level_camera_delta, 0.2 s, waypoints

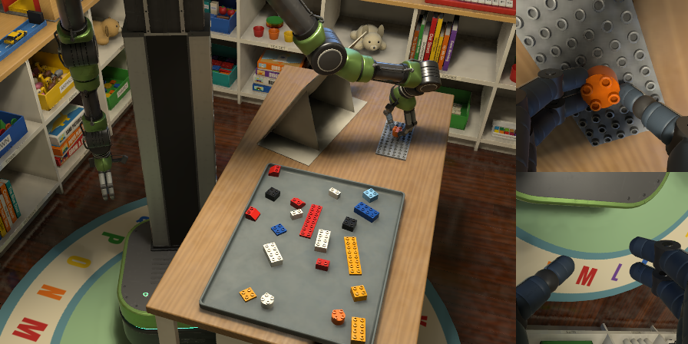R -505 1447 1562, 10 92 -37, 23 -39 -89, 45, tips 0 -32 145, 12 30 147, -12 30 147. L 468 1174 1585, 2 100 -3, -65 3 76, 22, tips 0 20 145, 12 -19 145, -12 -18 145. Base. Camera 1989, 1 65 76, 100 -1 0

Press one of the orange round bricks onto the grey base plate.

R500500500500500500501t500499500i500500500m500500500 L500507500501500500485t500475489i500523490m500521490 B500500500
